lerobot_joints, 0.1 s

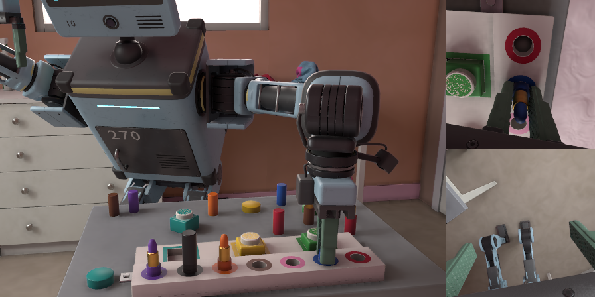R joints 163 35 -78 96 -57 115 -108, 455 -166 302, 0 0 -100, 0 -100 0, 110. L joints 132 54 -84 60 -93 97 -73, 631 501 41, 0 0 -100, 98 18 0, 18. Torso joints 188. Base. Camera 1234 485 346, -94 -22 -25, -22 98 -1
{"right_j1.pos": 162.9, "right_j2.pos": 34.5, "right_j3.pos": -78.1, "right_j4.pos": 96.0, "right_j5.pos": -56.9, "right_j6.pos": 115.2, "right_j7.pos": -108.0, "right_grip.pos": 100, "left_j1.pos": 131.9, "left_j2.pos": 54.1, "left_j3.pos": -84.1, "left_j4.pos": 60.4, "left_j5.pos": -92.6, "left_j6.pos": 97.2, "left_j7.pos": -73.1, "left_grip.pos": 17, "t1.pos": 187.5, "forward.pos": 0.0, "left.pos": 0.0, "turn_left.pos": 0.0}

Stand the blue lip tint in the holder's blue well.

{"right_j1.pos": 162.9, "right_j2.pos": 34.5, "right_j3.pos": -78.1, "right_j4.pos": 96.0, "right_j5.pos": -56.9, "right_j6.pos": 115.2, "right_j7.pos": -108.0, "right_grip.pos": 100, "left_j1.pos": 131.9, "left_j2.pos": 54.1, "left_j3.pos": -84.1, "left_j4.pos": 60.4, "left_j5.pos": -92.6, "left_j6.pos": 97.2, "left_j7.pos": -73.2, "left_grip.pos": 29, "t1.pos": 187.5, "forward.pos": 0.0, "left.pos": -0.1, "turn_left.pos": 0.0}
